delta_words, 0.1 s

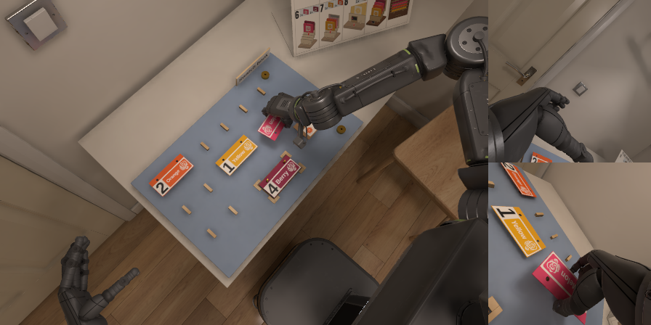R 112 797 405, 8 99 13, -85 0 52, 32, tips 13 9 105, 13 70 105, 5 36 58, -8 35 51, -18 34 47. L -196 528 28, 46 -1 89, 89 -1 -46, 81, tips 13 10 103, 18 -89 104, 3 -89 105, -11 -90 102, -24 -88 86. Camera 868, 3 94 33, 100 -3 0

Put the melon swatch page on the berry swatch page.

R up 6 near 11 ccw 13 close 15t500504500i501496500m500500500r500500500l500500500 L right 0 tipaway 0
